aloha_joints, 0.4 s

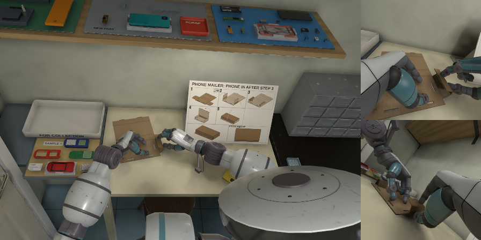R joints 68 30 -75 98 -2 -4 55, 693 177 42, 36 64 -68, 33 59 73, 13, tips 22 34 153, 23 81 154, 9 54 93. L joints 23 40 -5 113 51 -52 48, 669 263 22, 18 -68 -71, -96 -27 2, 19, tips 21 -30 153, 22 -86 155, 9 -54 93. Torso joints 488. Base. Camera -101 236 1122, 65 -10 -75, -2 -99 11
[0.396, 0.691, -0.084, 1.976, 0.887, -0.902, 0.840, 0.16, 0.021, -0.030, 0.153, 0.022, -0.086, 0.155, 0.009, -0.054, 0.093, 1.194, 0.532, -1.305, 1.717, -0.040, -0.073, 0.960, 0.11, 0.022, 0.034, 0.153, 0.023, 0.081, 0.154, 0.009, 0.054, 0.093, 0.488, 0.000, 0.000, 0.000]

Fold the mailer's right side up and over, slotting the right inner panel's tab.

[0.399, 0.687, -0.093, 1.966, 0.885, -0.902, 0.834, 0.17, 0.016, -0.029, 0.153, 0.020, -0.087, 0.154, 0.009, -0.054, 0.092, 1.381, 0.524, -1.499, 1.720, 0.077, -0.187, 1.002, 0.09, 0.021, 0.036, 0.153, 0.023, 0.081, 0.154, 0.008, 0.054, 0.093, 0.488, 0.000, 0.000, 0.000]
